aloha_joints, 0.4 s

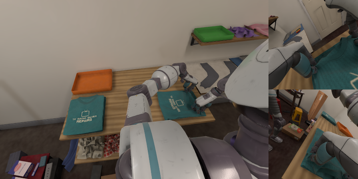R joints 70 64 -80 107 100 -50 -62, 534 -243 818, 1 -1 -100, -1 100 -1, 2, tips 21 46 153, 29 67 155, 6 69 153. L joints 79 1 -76 54 87 -57 -49, 746 -243 816, 0 1 -100, 1 100 1, 0, tips 22 -39 153, 30 -59 154, 5 -57 153. Torso joints 519. Base. Camera -22 224 1660, 71 -2 -71, -9 -99 -6
[1.378, 0.024, -1.328, 0.938, 1.510, -0.988, -0.860, 0.00, 0.022, -0.039, 0.153, 0.030, -0.059, 0.154, 0.005, -0.057, 0.153, 1.217, 1.121, -1.391, 1.870, 1.750, -0.869, -1.090, 0.02, 0.021, 0.046, 0.153, 0.029, 0.067, 0.155, 0.006, 0.069, 0.153, 0.519, 0.000, 0.000, 0.000]

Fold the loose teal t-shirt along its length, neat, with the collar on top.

[1.372, 0.019, -1.328, 0.928, 1.505, -0.980, -0.859, 0.00, 0.026, -0.078, 0.137, 0.028, -0.035, 0.142, 0.007, -0.048, 0.147, 1.210, 1.117, -1.392, 1.861, 1.747, -0.864, -1.097, 0.00, 0.026, 0.083, 0.136, 0.029, 0.039, 0.142, 0.007, 0.058, 0.148, 0.519, 0.000, 0.000, 0.000]
